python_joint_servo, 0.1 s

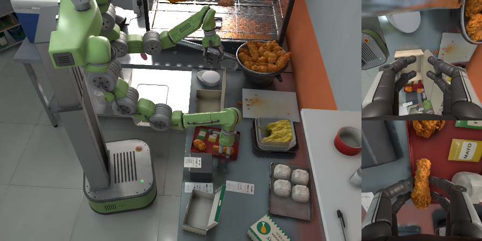R joints 15 23 24 56 134 129 51, 584 -327 37, 0 0 -100, 37 93 0, 25, tips 18 -21 145, 18 20 145, -18 24 146, -18 -28 146. L joints -4 16 60 48 132 146 -65, 621 112 238, 19 -20 -96, 94 -25 24, 23, tips 18 19 146, 18 -19 147, -18 -19 146, -18 19 147. Torso joints 660. Base. Camera 225 -1218 1391, 10 63 -77, 99 -16 -1
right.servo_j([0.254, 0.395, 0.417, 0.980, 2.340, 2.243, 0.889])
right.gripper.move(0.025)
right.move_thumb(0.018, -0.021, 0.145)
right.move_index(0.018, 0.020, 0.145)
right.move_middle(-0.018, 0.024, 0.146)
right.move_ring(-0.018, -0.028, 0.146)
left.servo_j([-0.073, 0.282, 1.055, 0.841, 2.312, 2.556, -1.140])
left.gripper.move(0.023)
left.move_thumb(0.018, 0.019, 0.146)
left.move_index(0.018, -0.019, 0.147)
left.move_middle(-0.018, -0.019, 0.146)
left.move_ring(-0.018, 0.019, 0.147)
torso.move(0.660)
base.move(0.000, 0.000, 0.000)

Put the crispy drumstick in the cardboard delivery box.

right.servo_j([0.254, 0.380, 0.492, 0.985, 2.266, 2.355, 0.816])
right.gripper.move(0.010)
right.move_index(0.018, 0.015, 0.143)
right.move_middle(-0.018, 0.016, 0.143)
right.move_ring(-0.018, -0.017, 0.144)
left.servo_j([-0.073, 0.280, 1.056, 0.842, 2.312, 2.557, -1.140])
left.move_index(0.018, -0.020, 0.146)
left.move_middle(-0.018, -0.020, 0.146)
left.move_ring(-0.018, 0.019, 0.146)
